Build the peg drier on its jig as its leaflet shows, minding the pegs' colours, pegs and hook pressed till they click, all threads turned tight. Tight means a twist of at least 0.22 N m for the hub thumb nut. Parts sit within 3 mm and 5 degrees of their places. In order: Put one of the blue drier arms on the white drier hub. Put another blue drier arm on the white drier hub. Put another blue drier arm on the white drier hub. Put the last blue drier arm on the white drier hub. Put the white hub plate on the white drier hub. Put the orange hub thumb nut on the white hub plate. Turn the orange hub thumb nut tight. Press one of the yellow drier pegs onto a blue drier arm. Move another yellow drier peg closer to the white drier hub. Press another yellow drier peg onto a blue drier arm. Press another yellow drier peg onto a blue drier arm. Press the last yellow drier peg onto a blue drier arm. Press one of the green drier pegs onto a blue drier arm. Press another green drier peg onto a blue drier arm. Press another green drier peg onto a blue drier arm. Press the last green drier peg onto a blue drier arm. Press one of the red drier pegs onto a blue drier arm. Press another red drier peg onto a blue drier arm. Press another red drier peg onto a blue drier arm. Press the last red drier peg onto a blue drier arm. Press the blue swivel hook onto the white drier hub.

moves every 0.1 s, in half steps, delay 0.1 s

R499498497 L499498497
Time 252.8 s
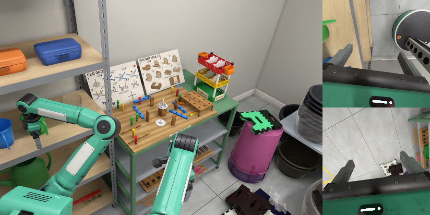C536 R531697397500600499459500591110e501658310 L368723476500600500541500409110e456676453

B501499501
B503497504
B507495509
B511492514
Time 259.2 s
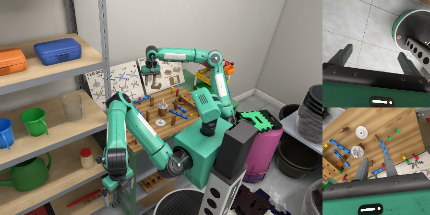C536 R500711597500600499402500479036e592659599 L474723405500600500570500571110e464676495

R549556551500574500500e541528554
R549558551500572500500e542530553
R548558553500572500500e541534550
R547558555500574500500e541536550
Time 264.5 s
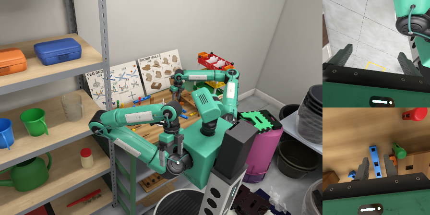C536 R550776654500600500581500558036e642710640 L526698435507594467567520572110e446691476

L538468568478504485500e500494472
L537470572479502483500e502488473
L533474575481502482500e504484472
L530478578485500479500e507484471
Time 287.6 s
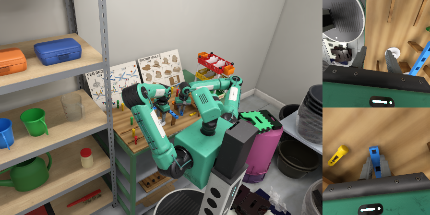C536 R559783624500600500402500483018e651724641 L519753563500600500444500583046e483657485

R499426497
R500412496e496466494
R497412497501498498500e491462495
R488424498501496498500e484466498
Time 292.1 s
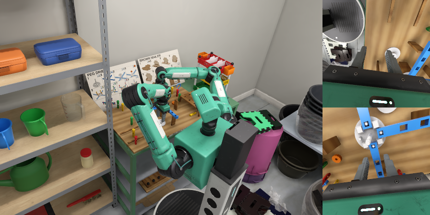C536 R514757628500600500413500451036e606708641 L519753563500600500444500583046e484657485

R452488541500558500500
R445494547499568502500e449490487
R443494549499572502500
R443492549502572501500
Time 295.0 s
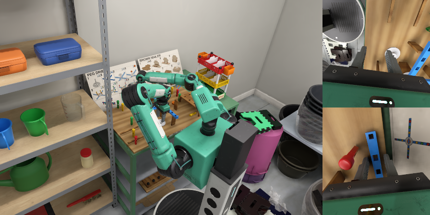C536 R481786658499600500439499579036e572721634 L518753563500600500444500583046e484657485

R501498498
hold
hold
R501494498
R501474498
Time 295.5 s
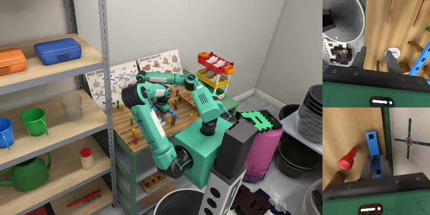C536 R481786658500600500439500579018e572721633 L518753563500600500444500583046e484657485

R501450496
R506422496
R510406495
R521412495
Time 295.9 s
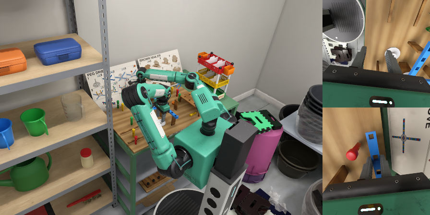C536 R482776658499600500439499579018e572717633 L518753563500600500444500583046e484657485

R535424492
R556434489e550460511
R570442484500502500500e567460515
R584462477
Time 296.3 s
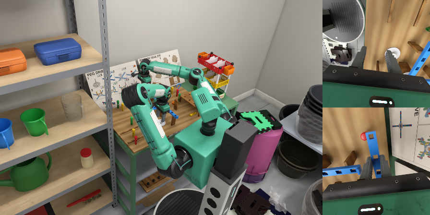C536 R491758656499600501439499580018e585705635 L518753563500600500444500583046e484657485

R592482471
R595496466498502499500
R596500458
R594502451499502497500e591494509
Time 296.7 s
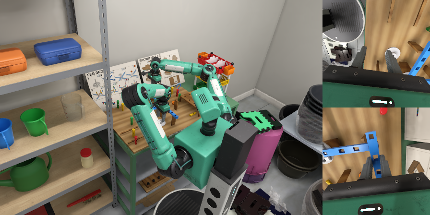C536 R508754651499600501440499580018e601703639 L518753563500600500444500583046e484657485

R590502445
R586500437500502500500
R582502433500502500500
R571504437
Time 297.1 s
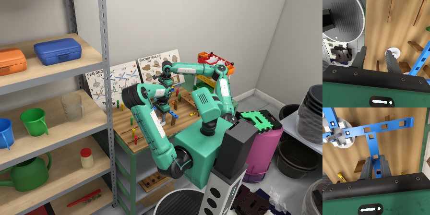C536 R527755640499600501441499581018e621703640 L518753563500600500444500583046e484657485

R555510446499502497500e544504498
R534518462e526504499
R518524477e512508502
R506516490
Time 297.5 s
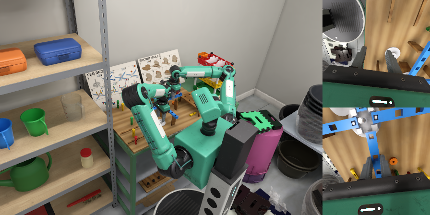C536 R540758629499600501442499582018e633704640 L519753563500600500444500583046e483657485

hold
hold
hold
R496502494
R492506493
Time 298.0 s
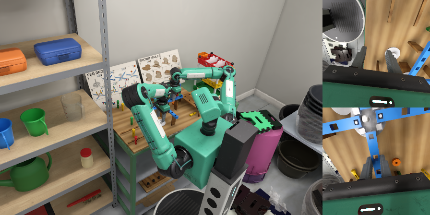C536 R540759628500600501442499582018e633705640 L519753563500600500444500583046e484657486

R496508494
R499506497
R501510498
R501514498
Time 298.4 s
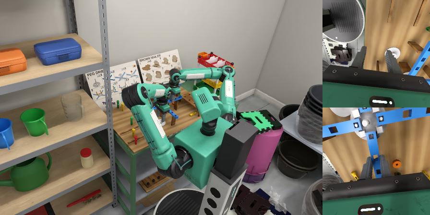C536 R539761627500600501443500582018e632705640 L518753563500600500444500583046e484657486

R501512498
R501508496
hold
R500502496500500500500
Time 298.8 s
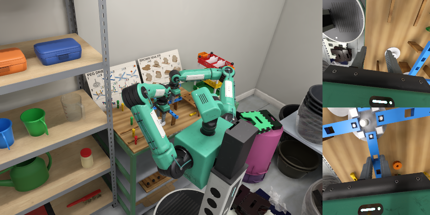C536 R540764628499600501443499582018e632706641 L519753563500600500444500583046e484657486

hold
hold
R501498498
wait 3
R499498497500500500515
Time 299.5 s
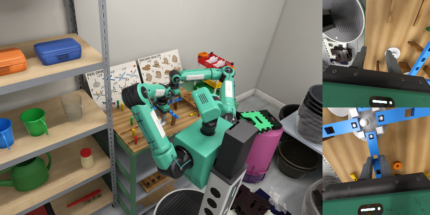C536 R540764628500600500443499582018e632706641 L518753563500600500444500583046e484657486

hold
R500500496500500500516
R501486498 L502506507
R502464501 L502516522
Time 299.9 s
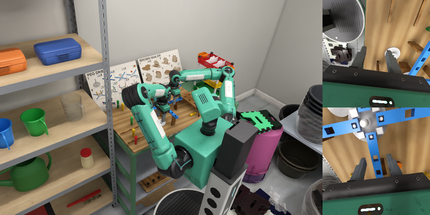C536 R539764627500600500443500582048e632707641 L519753563500600500444500583046e484657486

R507460516500504500500 L503530542
R510470534500510500500 L506542558
R518486558500518500500 L508548567
R526496583500524500500e526510499 L508550569e516534581
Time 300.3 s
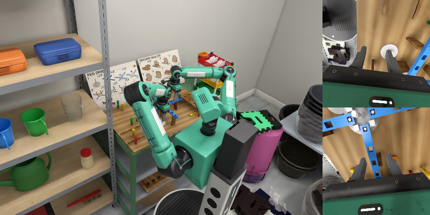C536 R541757633500600500447500585048e634706640 L520761573500600500444500583046e485660496

R529508586500524500500 L506550569e517536577
R523520573500520500500 L507548565
R517544551500516500500 L504538551
R510566534503512499500 L501526537
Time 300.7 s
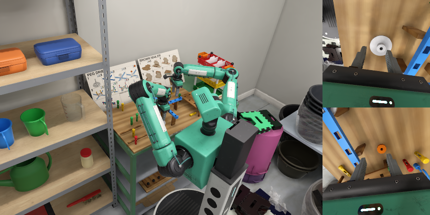C536 R547763652499600499463501593048e640710641 L521772590500600499444501583046e488670515

R504568517 L501512520
R502556505
R501534498
hold
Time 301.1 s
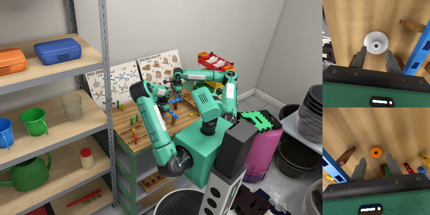C536 R548775654500600500465500594048e640715642 L521774592500600500444500583046e489671518

hold
L499500497
hold
hold
L501500498
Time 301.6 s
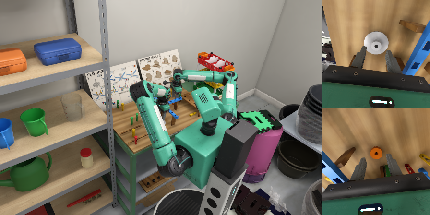C536 R548775654500600500465500594048e640715642 L521774592500600500444500583046e489671517

hold
hold
L500520496
L500540496
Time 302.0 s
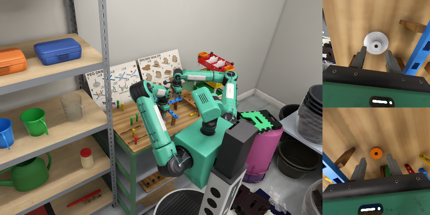C536 R548775654500600500465500594048e640715642 L521776592500600500444500583046e489672518

L499542497
L499530497
L500520496
L501512496
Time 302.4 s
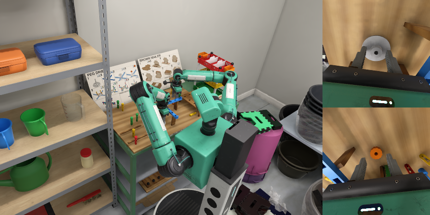C536 R548775654500600500465500594048e640715642 L521783592500600500444500583046e488675521

L501504498500500500500
L501500498
hold
L501498498500500500460
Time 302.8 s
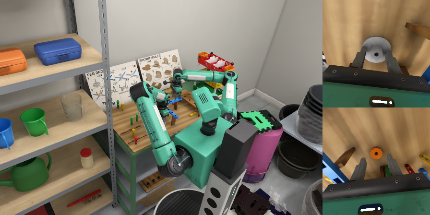C536 R548775654500600500465500594048e640715642 L521785592500600500444500583046e488676522

L499498497500500500460
L499498497500500500460
L500498496500500500473
L501496498
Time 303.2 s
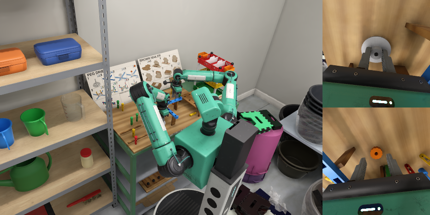C536 R548775654500600500465500594048e640715642 L521785592500600500444500583026e488676522

L501476498e507492494
Re498496499 L501452498500502500500
L502426501500504500500
L500408504500504500500
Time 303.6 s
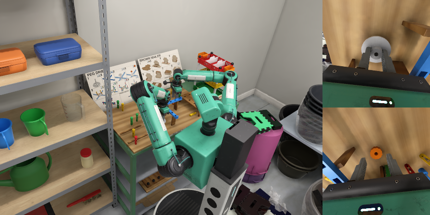C536 R548775654500600500465500594048e640715642 L521778592500600499445501583026e489673520

L501398509500506500500
L502398511500510500500e505482481
L503404520500516500500e509490493
L505412532499524502500e510500508
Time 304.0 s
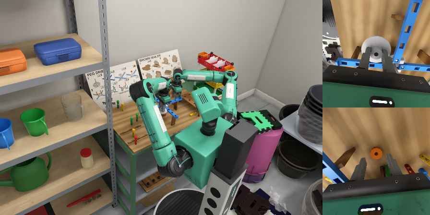C536 R548775654500600500465500594048e640715642 L522756595500600500450500587026e489668514

L505432538499526502500
L504456540502526501500
L504476545502530501500
L505486547500534500500
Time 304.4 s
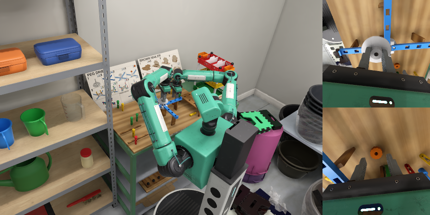C536 R548775654500600500465500594048e640715642 L523744604500600500468500595026e491669517

L506496545500532500500
L506504539502526501500
L503514527501518503500
L501518513502510501500
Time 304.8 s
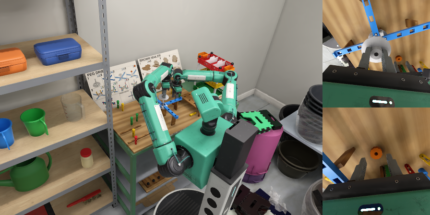C536 R548775654500600500465500594048e640715642 L524744614500600500489500599026e493676525

L500514504500504500500
L498504499500502500500
hold
hold
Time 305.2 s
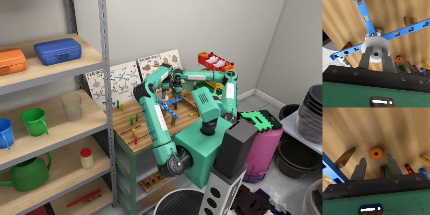C536 R548775654500600500465500594048e640714642 L524746616500600499493501600026e493679528

L501498496
hold
L501496496
hold
L501496496
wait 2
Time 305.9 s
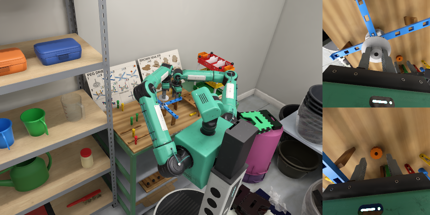C536 R548775654500600500465500594048e640715642 L524746616500600499493501600026e493679528

hold
L500502496
L497506497
L497508497
L499510497
L501510496e505504504
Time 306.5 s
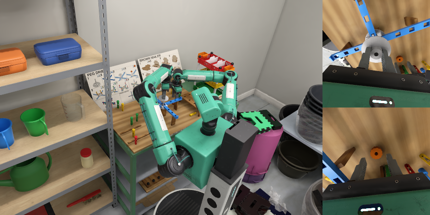C536 R548775654500600500465500594048e640715642 L524747616500600499493501600026e493679528

L501510496
hold
hold
hold
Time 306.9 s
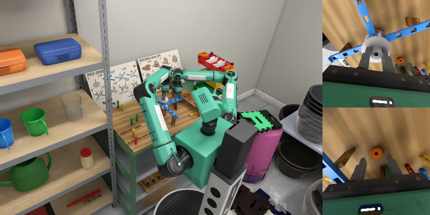C536 R548775654500600500465500594048e640715642 L524750615500600499493501600026e493679528

L501518498
L501538498
L499544497
L499538497
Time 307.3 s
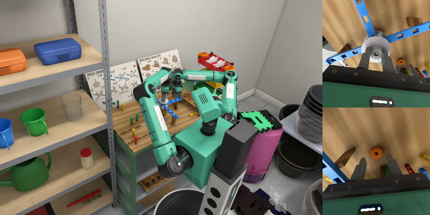C536 R548775654500600500465500594048e640715642 L524754616500600499493501600026e492681529

L500526496
L501516496
hold
L501502498
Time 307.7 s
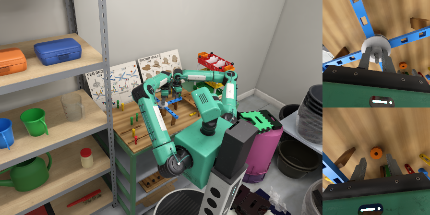C536 R548775654500600500465500594048e640715642 L524760615500600499493501600026e491683530

hold
hold
R501522498
R498542499498500499500
R498544499
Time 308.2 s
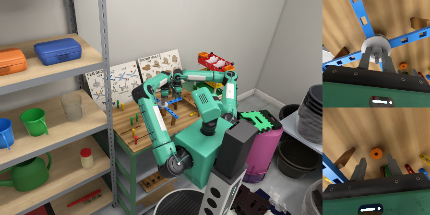C536 R548777654500600500465500594048e640715642 L524760615500600499493501600026e491683530

R499532497
R501520498
R501510498
R501504498
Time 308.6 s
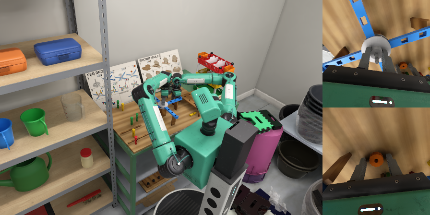C536 R547785654500600499465501594048e639718643 L524760615500600499493501600026e491683530

R501500498502500501460 L499502497502500501518
R499498497500500500460 L499500497
R499498497500500500464 L499494497
L501472496
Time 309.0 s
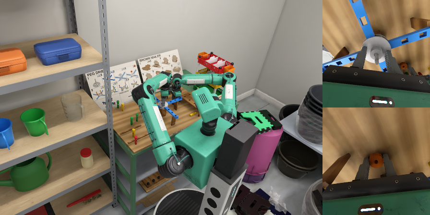C536 R547786654500600500465501594033e639719643 L524761615500600500493500600044e491683530

L500452496e511484494
L497438492
R501494496 L493436484500502500500
R501474496e499488497 L481454471500506500500
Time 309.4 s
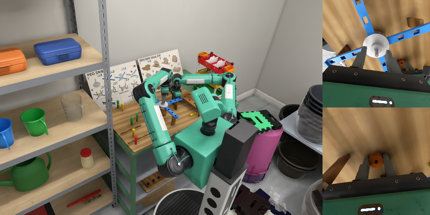C536 R547786654500600500465500594032e639719643 L524752615500600500493500600044e492680528

R500454496500496500500e500480496 L466476455500510500500
R494440489500484500500 L452500434500514500500
R490438481500470500500 L445514421500518500490
R485448473501450498500 L440522417500520500500e437494435
